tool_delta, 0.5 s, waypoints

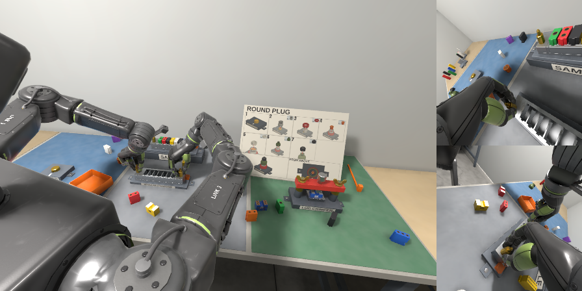R -137 521 643, 0 100 0, -97 0 -23, 6, tips 14 35 125, 24 60 126, 6 53 125, -10 43 56, -22 42 51. L -310 518 660, 0 100 1, 80 1 -60, 7, tips 15 -37 124, 24 -57 125, 6 -60 124, -10 -43 56, -22 -42 50. Base. Camera 1463, 1 52 85, 100 -2 0

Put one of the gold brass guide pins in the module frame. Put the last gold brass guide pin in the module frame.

R500499501500500500528t501488499i500511499m500520500r500498506l500498505 L501501501500500500493t501487495i499506498m500508496r500500500l501501501 B500500500
